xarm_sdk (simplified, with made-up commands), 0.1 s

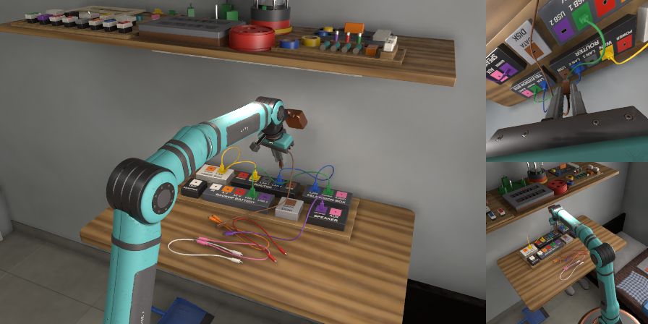R 860 50 180, 39 -2 -92, 5 100 0, 15. Base. Camera -248 -594 864, 71 52 -48, 59 -81 1
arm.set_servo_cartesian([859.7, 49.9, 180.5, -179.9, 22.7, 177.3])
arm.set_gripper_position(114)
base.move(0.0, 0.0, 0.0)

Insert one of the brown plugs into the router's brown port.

arm.set_servo_cartesian([903.0, 38.5, 151.4, -180.0, 27.1, 194.2])
arm.set_gripper_position(42)
base.move(0.0, -0.1, 0.0)
